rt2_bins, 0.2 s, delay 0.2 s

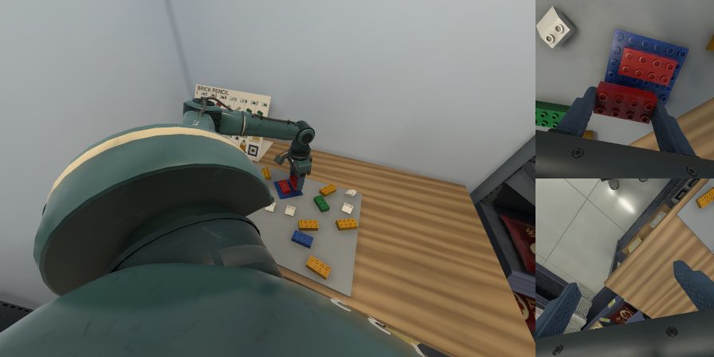R 346 -102 388, 0 0 -100, 0 100 0, 110. L 428 473 65, 0 -1 -100, 25 97 -1, 62. Base. Head 60 43. Camera 70 72 575, 36 63 -69, 87 -50 0

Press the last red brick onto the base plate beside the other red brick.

0 128 128 128 128 128 128 0 127 128 123 128 128 128 132 128 128 128 128 128
